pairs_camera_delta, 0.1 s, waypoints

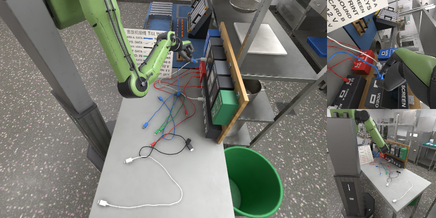R 153 -270 906, 63 59 51, 27 -78 56, 2, tips 14 35 124, 16 60 126, 6 45 63, -10 43 55. Base. Camera 1628, 2 -61 -79

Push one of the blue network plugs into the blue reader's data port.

position x=-3 y=+12 z=-14 rotation rx=-0.8 ry=+0.2 rz=+1.4 grip=-2 thumb thumb_x=+5 thumb_y=+26 thumb_z=-11 index index_x=+5 index_y=-27 index_z=-12 middle middle_x=+0 middle_y=+0 middle_z=+0 ring ring_x=+0 ring_y=+0 ring_z=+0 | base forward=+0 left=+0 turn_left=+0.0
